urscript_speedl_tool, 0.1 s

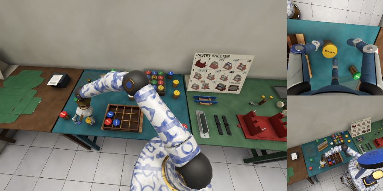R -371 721 321, -26 95 -15, -85 -15 51, 71, tips 0 -43 147, 38 22 147, -37 22 147. Base. Camera 794, 0 81 58, 100 0 0

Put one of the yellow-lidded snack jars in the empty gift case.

speedl(in_tool([-0.009, -0.006, 0.025, 0.00, 0.00, 0.00]), a=5)
rq_move(128)
set_thumb([0.000, 0.000, 0.000])
set_index([0.000, 0.000, 0.000])
set_middle([0.000, 0.000, 0.000])
set_base([0.000, 0.000, 0.00])
